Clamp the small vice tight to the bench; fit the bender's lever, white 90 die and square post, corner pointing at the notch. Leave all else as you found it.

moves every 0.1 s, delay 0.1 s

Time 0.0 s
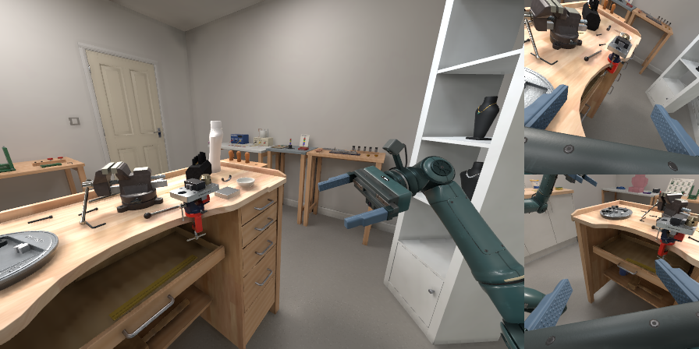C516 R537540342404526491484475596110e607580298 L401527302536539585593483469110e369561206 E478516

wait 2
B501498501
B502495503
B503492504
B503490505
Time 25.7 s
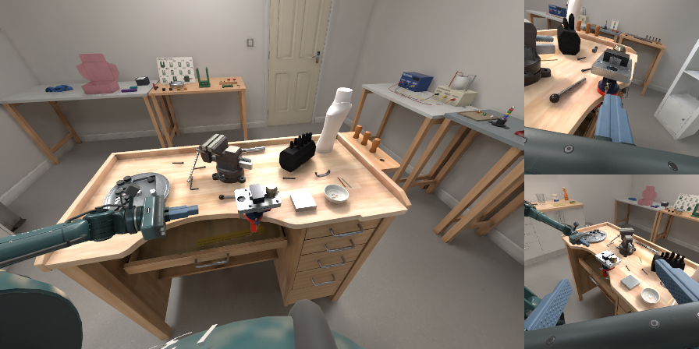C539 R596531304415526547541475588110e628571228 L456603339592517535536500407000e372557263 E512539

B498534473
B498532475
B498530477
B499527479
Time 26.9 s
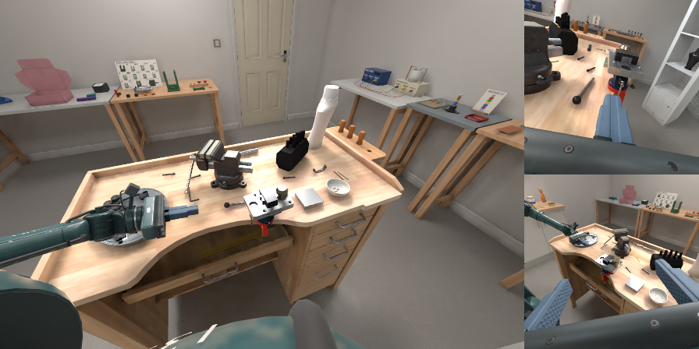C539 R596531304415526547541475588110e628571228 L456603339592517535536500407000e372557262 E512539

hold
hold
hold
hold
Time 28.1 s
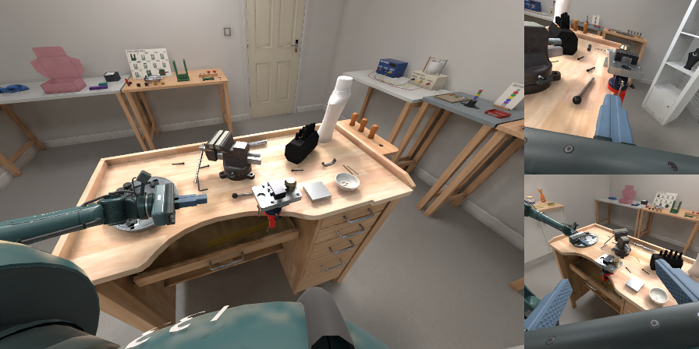C541 R600530300418526551545475586110e628570222 L461602342594517530531500405000e374556270 E514541

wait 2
L503498502499501502500
L507496505498501505534
L513494511497502510500
L518495514496502515500
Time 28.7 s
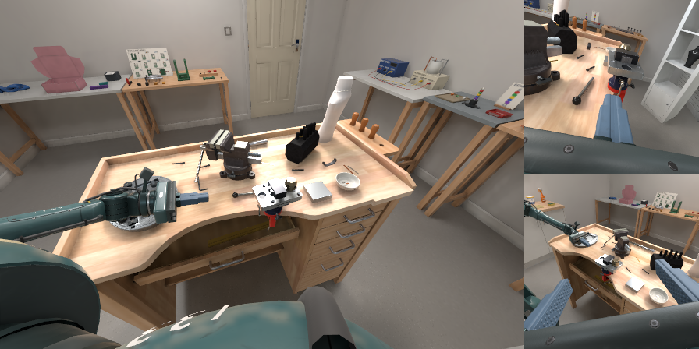C541 R600530300418526551545475586110e628570222 L463601342593520529530500405000e374556271 E514541

L520496517495503517500
L520498518495503518500
L520501519495503519500
L522504521494503522500
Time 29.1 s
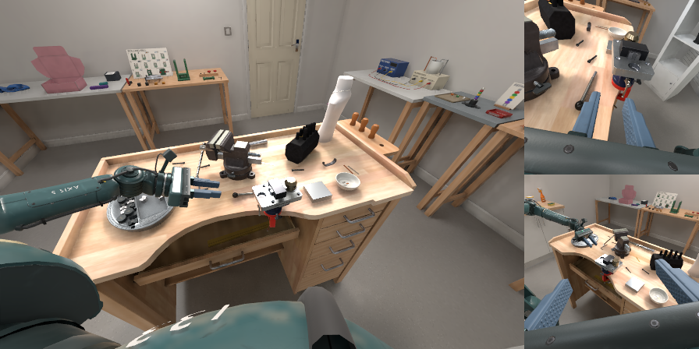C541 R600530300418526551545475586110e628570222 L471600349587543523526500403034e378556280 E514541

L523507523494503524500
L523510524495502525500
L522512523495502524500
L520513521496502521500
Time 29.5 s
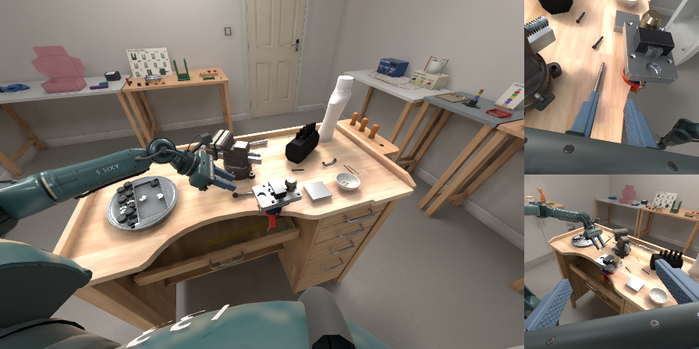C541 R600530300418526551545475586110e628570222 L480603358570570515521500402034e389560296 E514541

L515512516497502516500
L510510511498501511500
L506506506499501506500
L503503503
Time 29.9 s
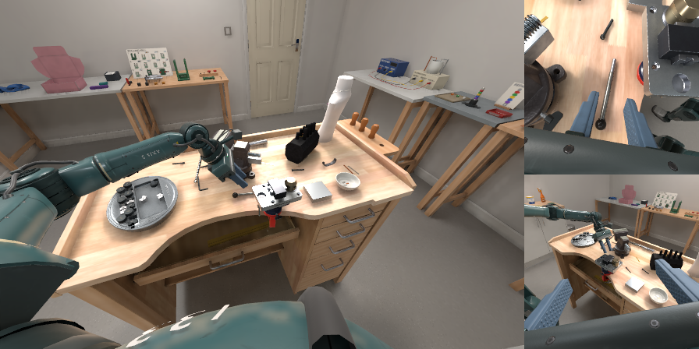C542 R600530300418526551545475586110e628570222 L486608365551585509519500402034e403561309 E514541

hold
hold
hold
L502505500
L505510501500500500493
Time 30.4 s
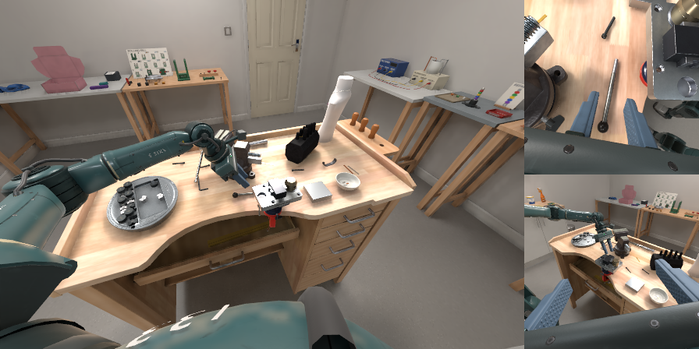C541 R600530300418526551545475586110e628570222 L487608365549587509518500402034e405561310 E514541

L509518501
L511524502
L511525502
L510522502
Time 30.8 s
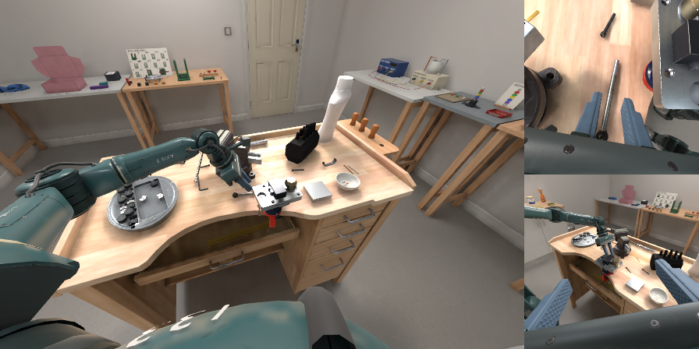C541 R600530300418526551545475586110e628570222 L490615366549587509518500402027e408564311 E514541

L507516501501500500500
L504509500
L501503501
hold
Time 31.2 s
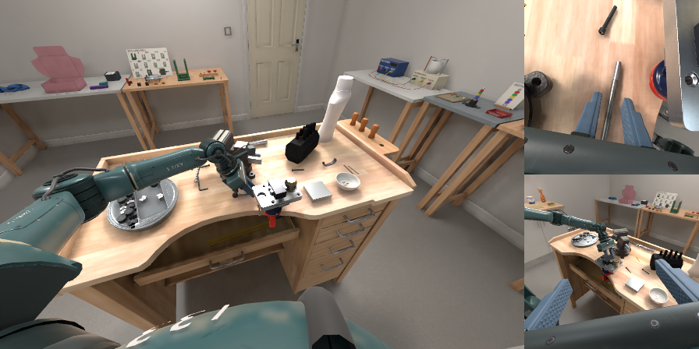C541 R600530300418526551545475586110e628570222 L493622366549587509518500402027e411567311 E514541

hold
hold
L500501500
L500502500
L500504500
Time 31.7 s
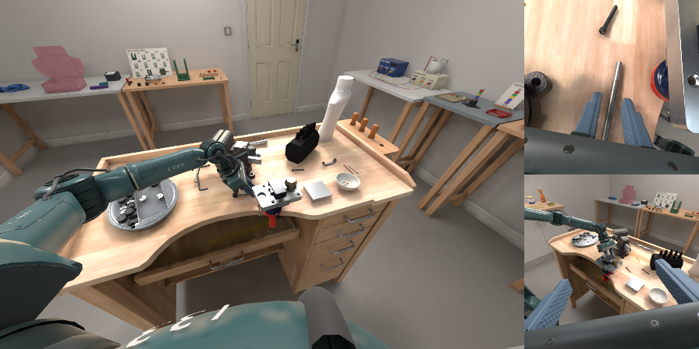C541 R600530300418526551545475586110e628570222 L493622367549586509518501402027e411568311 E514541

L501504499
L501505499
L500505500
L500505500499500500500
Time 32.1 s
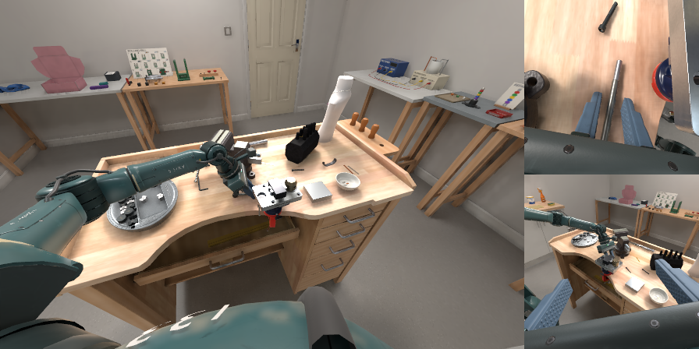C541 R600530300418526551545475586110e628570222 L494624366549586509518501402027e411568311 E514541

L500500500500500500500
hold
hold
hold
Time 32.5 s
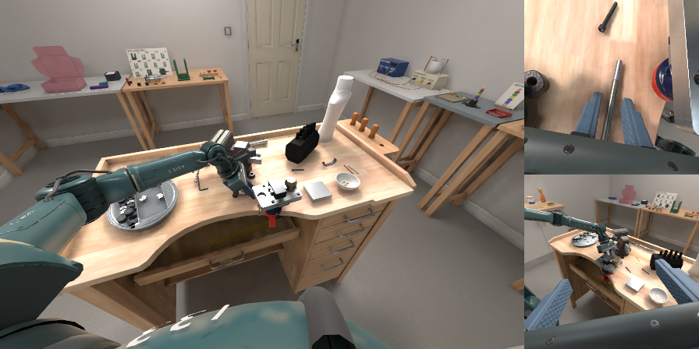C541 R600530300418526551545475586110e628570222 L494624366549586509518500402027e411568311 E514541

hold
hold
L500500500500500500473
hold
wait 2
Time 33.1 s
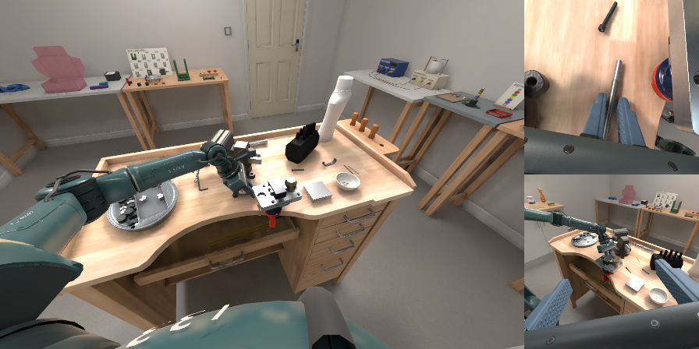C541 R600530300418526551545475586110e628570222 L494624366549586509518500402011e411568311 E514541

hold
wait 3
L500497500
L500493500
L500485500499499500500
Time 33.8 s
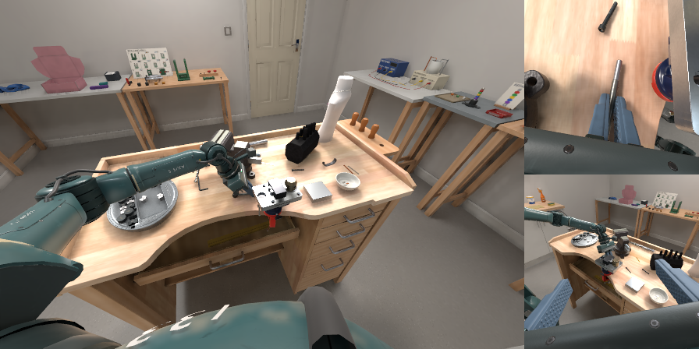C541 R600530300418526551545475586110e628570222 L494624366549586509518500402008e411568311 E514541

L500478500499497500500
L501469501500493500500
L501464500500488500500
L503462500500482500500
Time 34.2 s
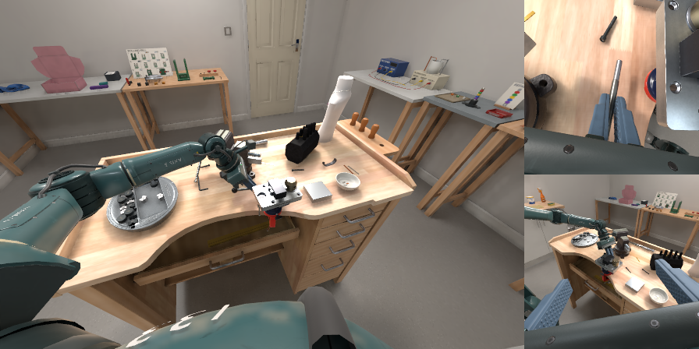C541 R600530300418526551545475586110e628570222 L494615366549587511523500403008e410565312 E514541

L504463499500477500500
L506466498500474499500
L508469497500472499500
L510472496500471499500
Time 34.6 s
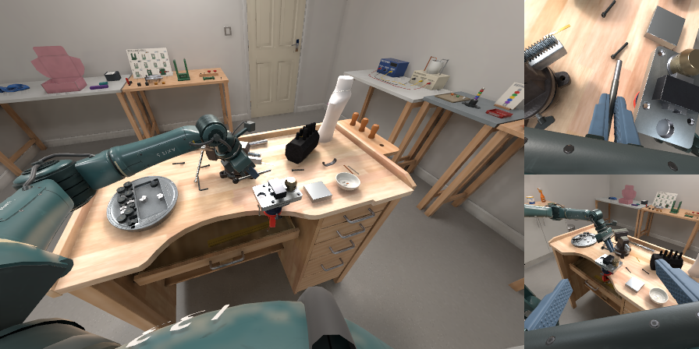C541 R600530300418526551545475586110e628570222 L495600366543586526551500414008e408560313 E514541

L513473494500471499500
L515476491500471499500
L517480490500472500500
L520483488500471500500
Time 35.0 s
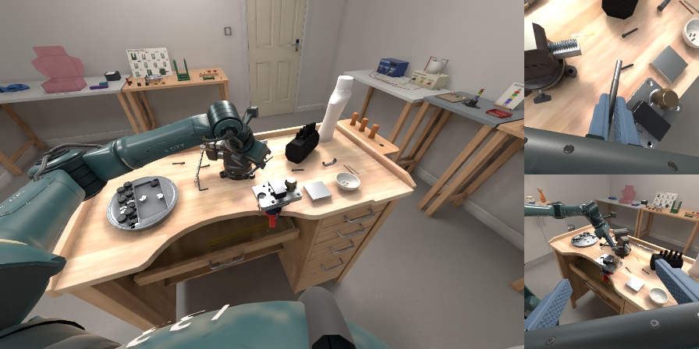C541 R600530300418526551545475586110e628570222 L500590364532586541578500438008e414557317 E514541

L522487487500471499500
L523491485500471499500
L523496484500471500500e546492511
L524499483500471500500e547482510
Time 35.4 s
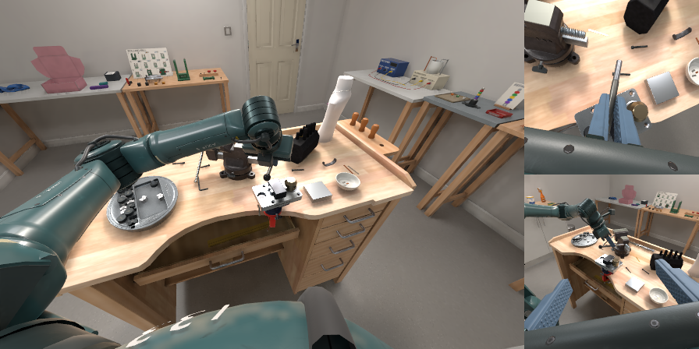C541 R600530300418526551545475586110e628570222 L509583359511585551598500479008e431556323 E514541

L524502483500471500500e547478507
L524506483500471500500e547480503
L523509483500473500500e546484499
L523513483500475499500e545486496
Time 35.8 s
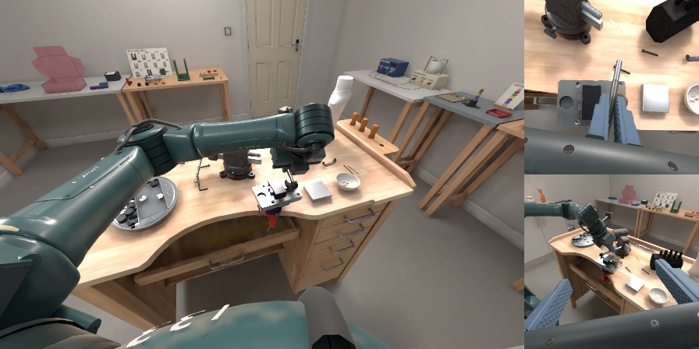C541 R600530300418526551545475586110e628570222 L519584352489585552598500520008e451548326 E514541

L521515484500479499500e538488494
L516513488500485500500e529492494
L511510492500492500500e517494496
L505506496500496499500
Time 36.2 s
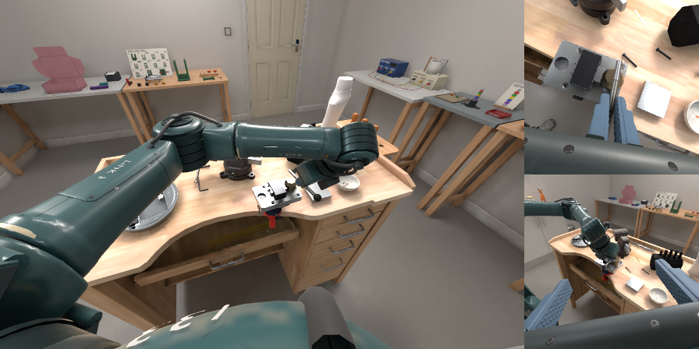C541 R600531300418526551545475586110e628571222 L527589346475584548588500547008e467544323 E514541

hold
hold
hold
L502499498497500499500
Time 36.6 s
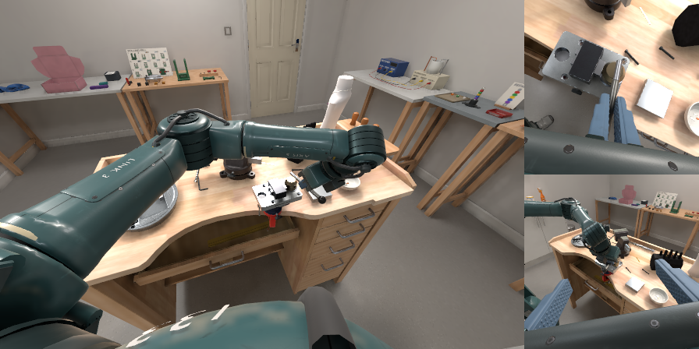C541 R600530300418526551545475586110e628570222 L529590344473584546585499552008e469543323 E514541

L503499495495500497500e498494501
L506498492491500495500e498491501
Re500499499 L507497489488499493500e496489501
L509497487486499492500e495489502
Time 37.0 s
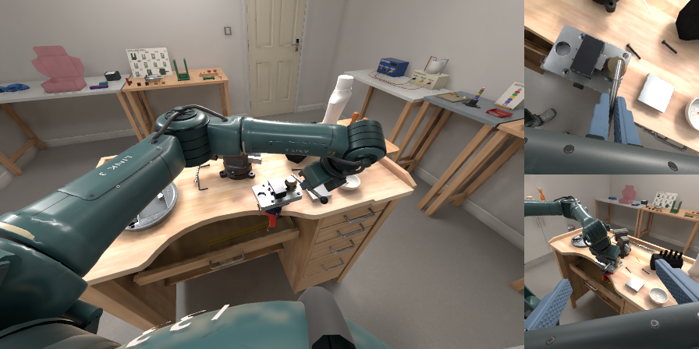C542 R600530300418526551545475586110e628570222 L530590343476588541585499552008e468541323 E514541

L508498487486499492500
L506501492487499492500
L502506497489499493500
L499509501492500495500
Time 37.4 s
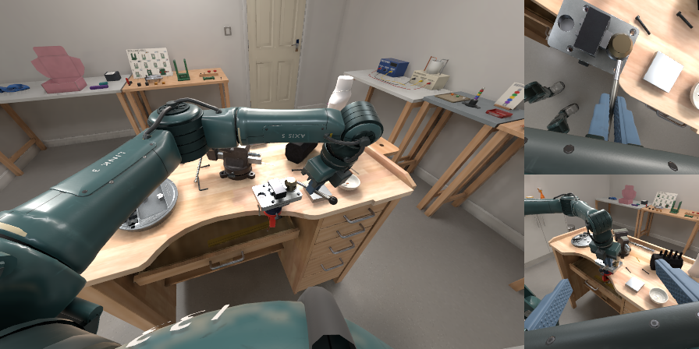C541 R600530300418526551545475586110e628570222 L533589338486597522584500554008e466539324 E514541

L498510503495500497500
L499508502
L499506501
hold
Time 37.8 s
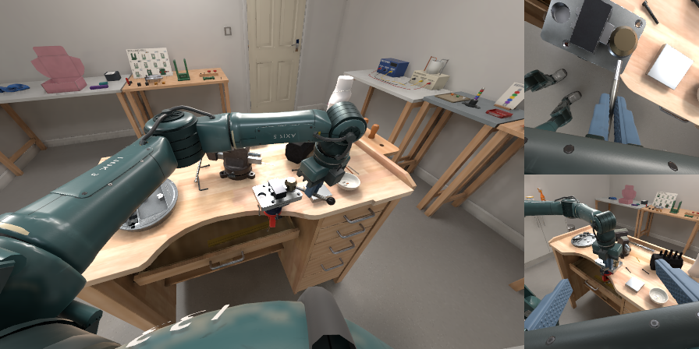C541 R600530300418526551545475586110e628570222 L533593339491599514584500554008e463543324 E514541

hold
hold
L500500501
L499500502
L499500503
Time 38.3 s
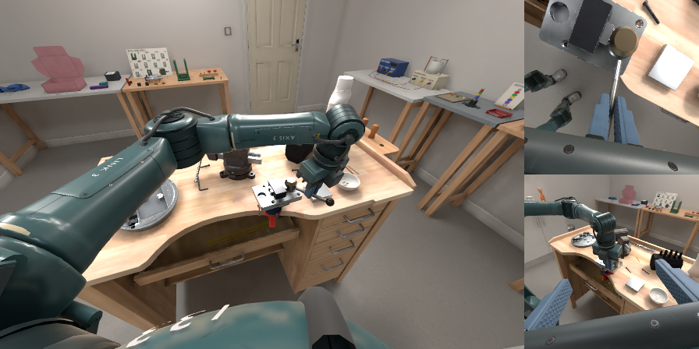C541 R600530300418526551545475586110e628570222 L533594339491599514584500554008e463543325 E514541

L499500503
L499500502
L498500502
L498500502
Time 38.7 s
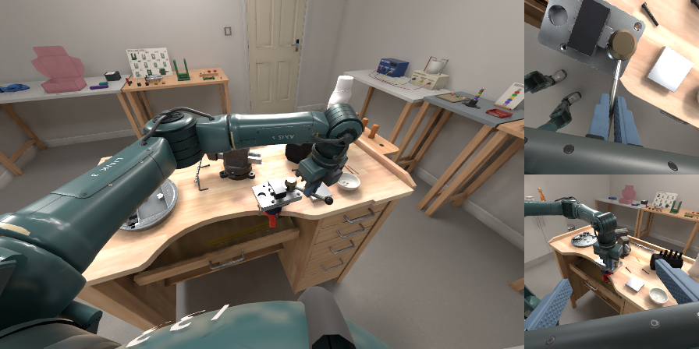C541 R600530300418526551545475586110e628570222 L532594340491599514584500554008e463543325 E514541

L499500502
L499500502
L500500500
hold
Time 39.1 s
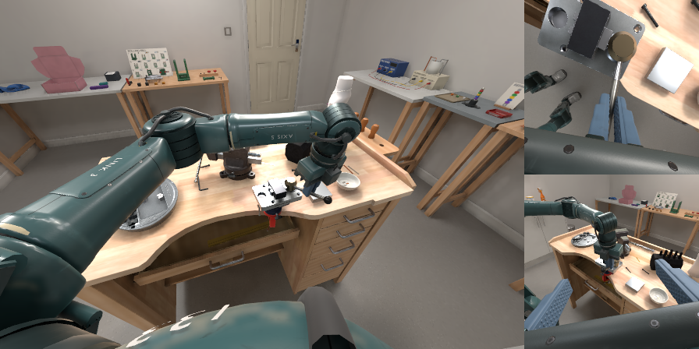C541 R600530300418526551545475586110e628570222 L532594340491599514584500554008e462543325 E514541

hold
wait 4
L500499500
L499498500
L499497500
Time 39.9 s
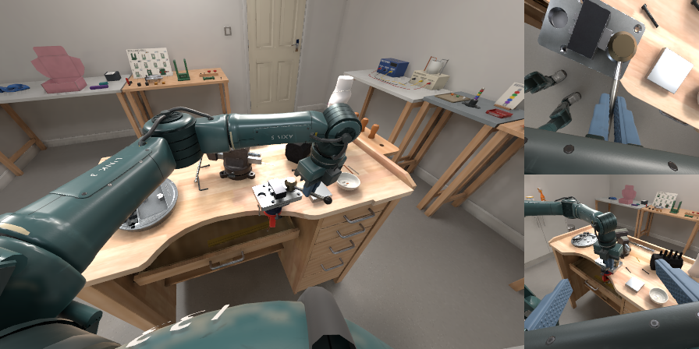C541 R600530300418526551545475586110e628570222 L532594340491599514584500554008e462543325 E514541

L499498501501499499500
L498499501503499501500
L497500500505500503500
L498502500506500504500
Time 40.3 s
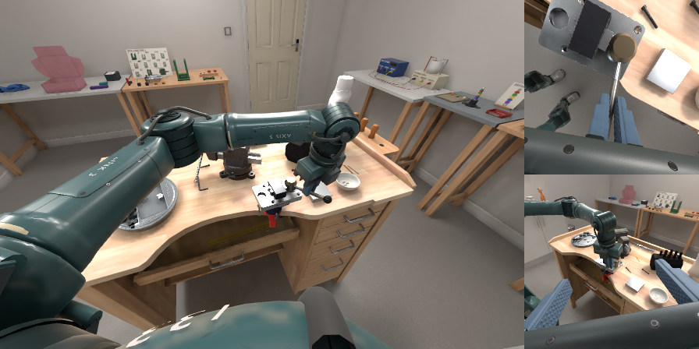C541 R600530300418526551545475586110e628570222 L531594340491598515584499555008e461543325 E514541

L498504500507500505500
L498505500508499506500
L498505500508499506500
L498505500508499506500
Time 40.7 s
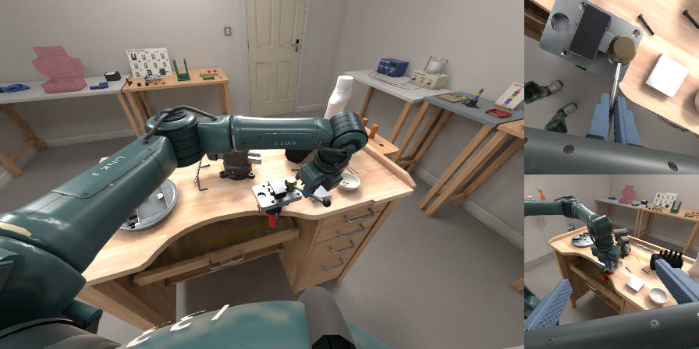C541 R600530300418526551545475586110e628570222 L531595340486596525584499554008e464542324 E514541

L498505500507500505500
L498506500507500505500
L497506501507499506500
L498506500507499506500
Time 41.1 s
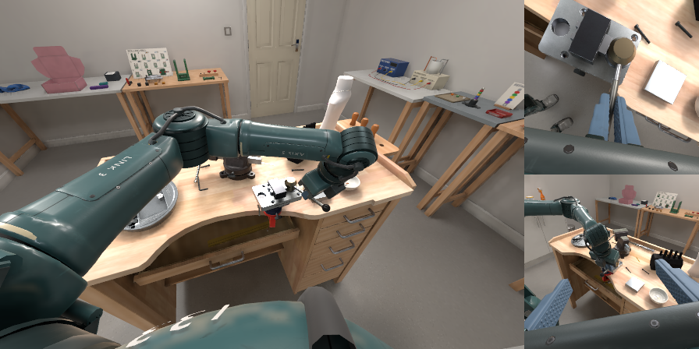C541 R600530300418526551545475586110e628570222 L531597340479591535584499553008e468541324 E514541

L497506500507499505500
L497506501506499504500e507496498
L496505502504499504500e506493498
L496503504e503492499
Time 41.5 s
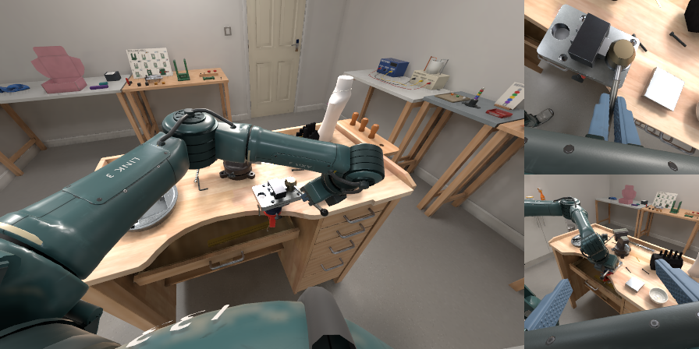C541 R600530300418526551545475586110e628570222 L531598341473585545584498553008e471540322 E514541

L495501505e499493501
L496501505
L496501504
L496501505
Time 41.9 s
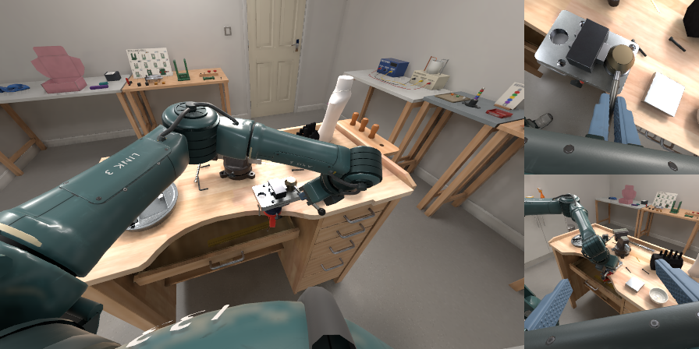C541 R600530300418526551545475586110e628570222 L530599343472584546584499554008e472538322 E514541

L496501505
L496500505
L496500505
L496500505
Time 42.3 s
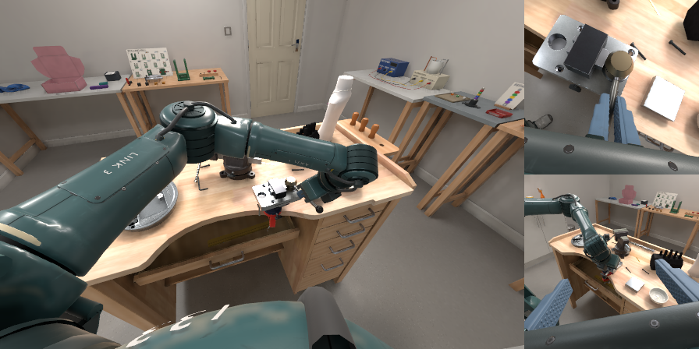C541 R600530300418526551545475586110e628570222 L529599344471584546584499554008e471538323 E514541

hold
hold
hold
L499500502
L500500500500500500517
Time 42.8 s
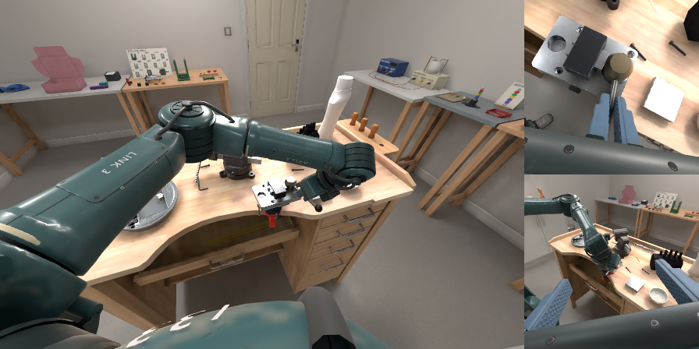C541 R600530300418526551545475586110e628570222 L528599345472585545584500554008e470538323 E514541

hold
hold
hold
hold
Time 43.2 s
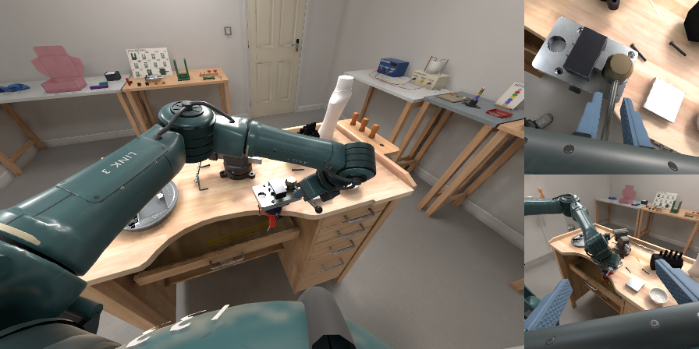C541 R600530300418526551545475586110e628570222 L528599345472585545584499554025e470538323 E514541

hold
L500497500
L500492500
L496485501
L490480502
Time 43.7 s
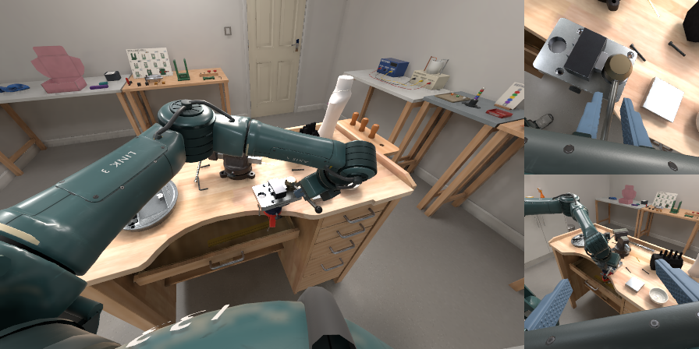C541 R600530300418526551545475586110e628570222 L528598345471585545584500554025e470537323 E514541

L479478504501502500500
L469479506501505500509
L460485509502508501500
L455491510502511501500
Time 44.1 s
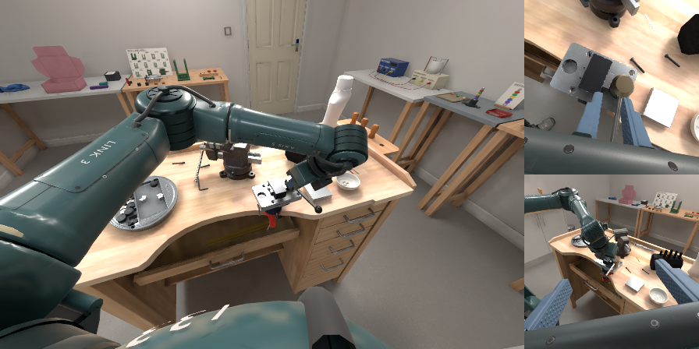C541 R600530300418526551545475586110e628570222 L521589346473584547586499551026e461532325 E514541

L454497510502512501500
L453499511502513501500
L453501511502513501500
L452502510503513502500
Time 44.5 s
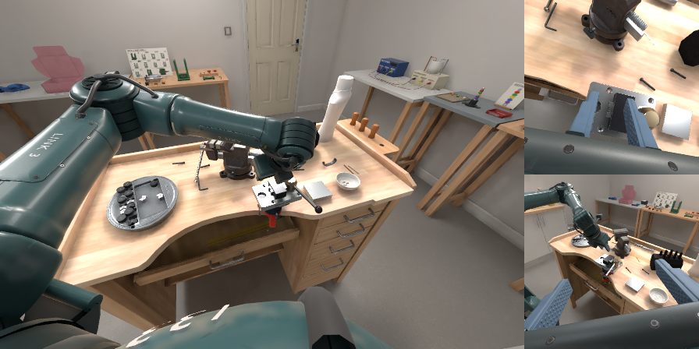C541 R600530300418526551545475586110e628570222 L504587350480583553592498538034e438529325 E514541

L452503510503513501500e442497482
L454503510503513501500
L454504511503513501500
L454505510503512501500
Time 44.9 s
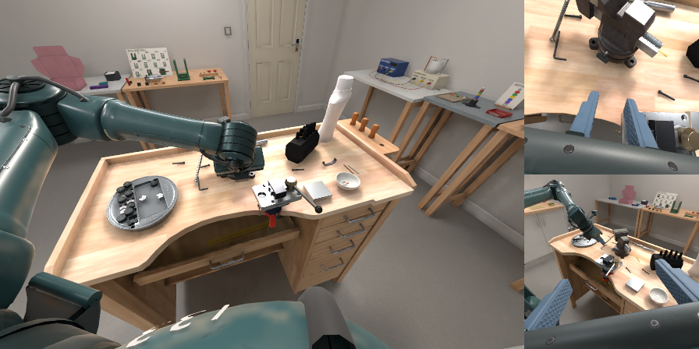C541 R600530300418526551545475586110e628570222 L482588355490580559598499517034e414529318 E514541

L454506510502512500500
L453506510502513500500
L453506510503513500500e454508453
L454506509503513500500
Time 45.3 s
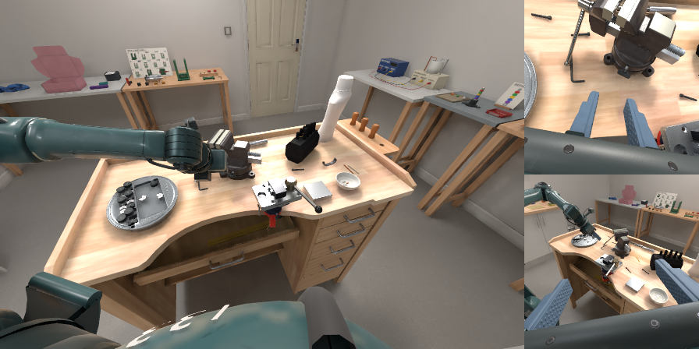C541 R600530300418526551545475586110e628570222 L463590359501578563600499499034e391533303 E514541

L454507510503513500500
L453509510503513500500
L454508510503513500500
L454508509503513500500
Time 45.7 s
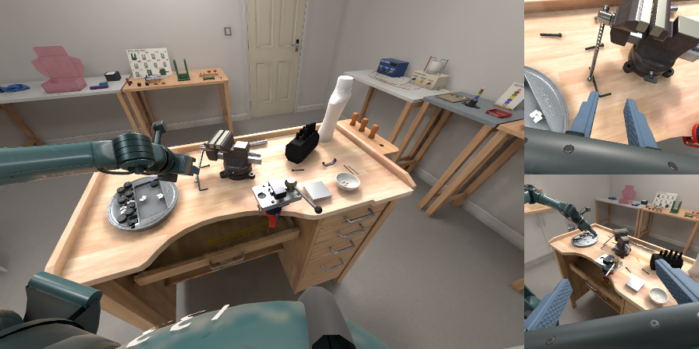C541 R600530300418526551545475586110e628570222 L443594363514575564598499480034e377537283 E514541

L455508509503513500500
L455510509503513499500
L455511509503513499500
L455512509503512500500
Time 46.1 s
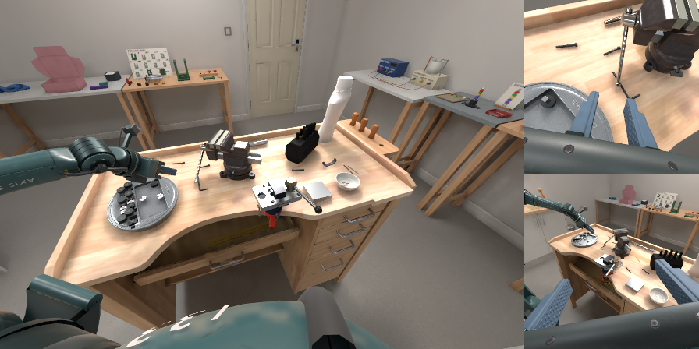C541 R600530300418526551545475586110e628570222 L424598366527573563593499462034e372540270 E514541

L458512508502510500500
L464512507502507500500
L474510505
L484508503
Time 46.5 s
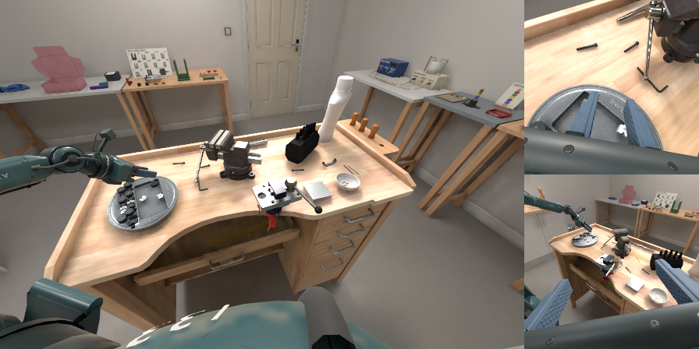C541 R600530300418526551545475586110e628570222 L407603370536571561587499450034e371540267 E514541

L493504502
L498501501
hold
hold
